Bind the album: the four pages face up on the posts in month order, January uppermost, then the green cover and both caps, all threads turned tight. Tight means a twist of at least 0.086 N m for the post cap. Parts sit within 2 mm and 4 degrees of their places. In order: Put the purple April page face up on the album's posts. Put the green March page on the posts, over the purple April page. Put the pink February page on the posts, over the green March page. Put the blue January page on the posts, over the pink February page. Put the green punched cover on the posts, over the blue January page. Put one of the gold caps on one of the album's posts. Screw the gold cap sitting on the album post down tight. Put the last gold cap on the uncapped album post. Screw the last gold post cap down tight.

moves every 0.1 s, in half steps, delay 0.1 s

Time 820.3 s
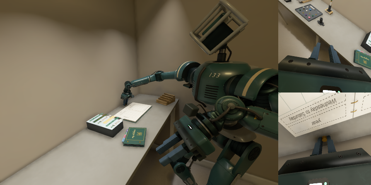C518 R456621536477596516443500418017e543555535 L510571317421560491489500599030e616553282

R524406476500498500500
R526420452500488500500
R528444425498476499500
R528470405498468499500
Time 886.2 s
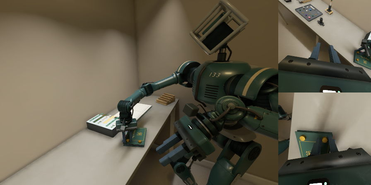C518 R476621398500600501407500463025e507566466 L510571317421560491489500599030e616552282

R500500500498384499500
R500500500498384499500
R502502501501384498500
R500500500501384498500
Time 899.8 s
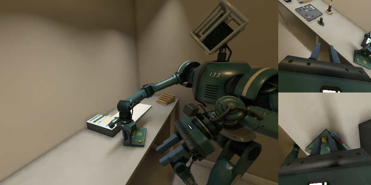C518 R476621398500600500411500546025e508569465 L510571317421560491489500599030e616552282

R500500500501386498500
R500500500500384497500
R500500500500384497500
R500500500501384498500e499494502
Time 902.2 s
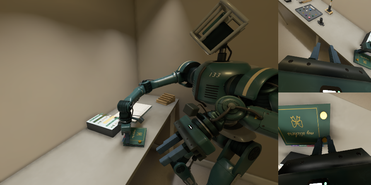C518 R476621398499600500484500401017e506564466 L510571317420560491489500599030e616552282

R499508502500616500500
R500508503499614502500
R500508503500612503500
R500508503502608501500
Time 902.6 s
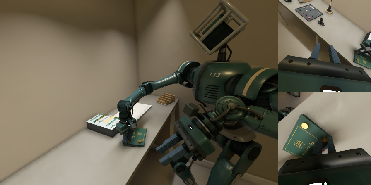C518 R476621397500600500415499447017e507566466 L510571316420560491489500599030e616552282

R500508503500582500500
R500508503500556500500
R500508503500542500500
R500508503501538498500
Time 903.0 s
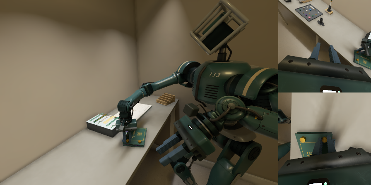C518 R476621397500600500400500498017e508568466 L510571317420560491489500599030e616552282

R500506503501538498500
R502506501500540500500
R502506501502552501500
R502506501500564500500
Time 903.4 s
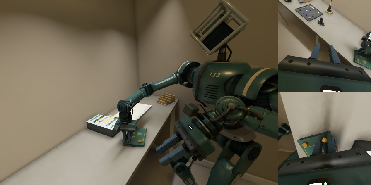C518 R476621398500600500404500528017e508569465 L510571317420560491489500599030e616552282

R502506501500562500500
R502506501500550500500
R502506501500544500500
R502506501500542500500e505516497
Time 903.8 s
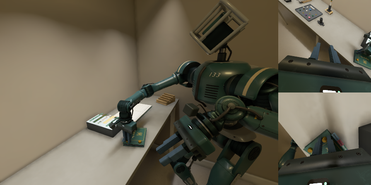C518 R475621398500600500423500564017e509570465 L510571317420560491489500599030e616552282

R502506501501542498500
R502506501501540498500
R502506501500532500500
R502506501500522500500
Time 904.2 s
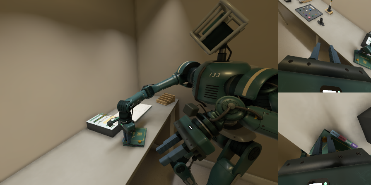C518 R475621398500600500446500584017e509572465 L510571317420560491489500599030e616552282

R502506501500514500500
R502506501501512498500
R502506501501514498500
R502506501500516500500
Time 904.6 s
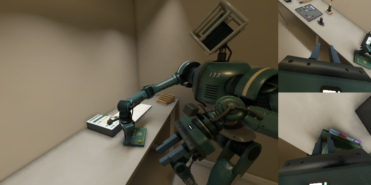C518 R475621398500600500456500590017e509572464 L510571317420560491489500599030e616552282

R502506501500526500500
R502506501500536500500
R503506500500540500500
R503506500500542500500
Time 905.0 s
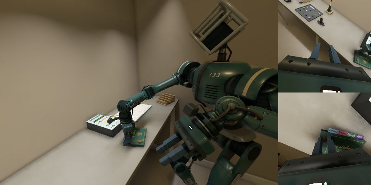C518 R475621398500600500476500597017e510573464 L510571317420560491489500599030e616552282

R503506500500544500500
R503506500500542500500
R503506500500542500500
R503506500501540498500
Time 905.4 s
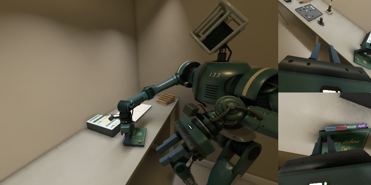C518 R475621398499600500507500600017e511575464 L510571317420560491489500599030e616552282

R503506500501530498500
R503506500500520500500
R500500500500500500500
hold
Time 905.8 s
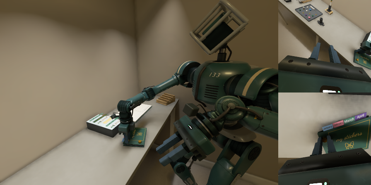C518 R475621398499600500526500597017e511575464 L510571317420560491489500599030e616552282

hold
hold
hold
R500500500500500500510
R500500500500500500508
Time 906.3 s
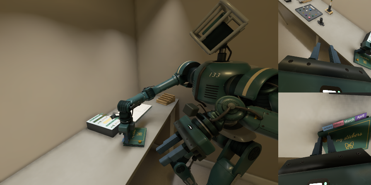C518 R475621398500600500523500597018e511575464 L510571317420560491489500599030e616552282

hold
hold
hold
R500500500500488500500
R500498500500468500475
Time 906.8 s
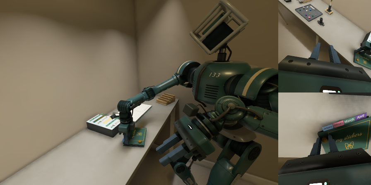C518 R476621398500600500520500598025e511575464 L510571317420560491489500599030e616552282

R500496500498468499500
hold
R500498500500496500500
hold
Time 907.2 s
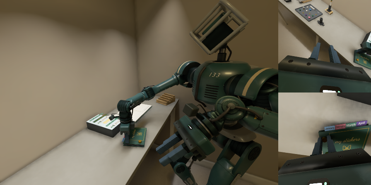C518 R476621398500600500506500600017e510574464 L510571316421560491489500599030e616552282

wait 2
R500502500500504500500
R500504500500510500500
R501506498500522500500
R501506498500532500500
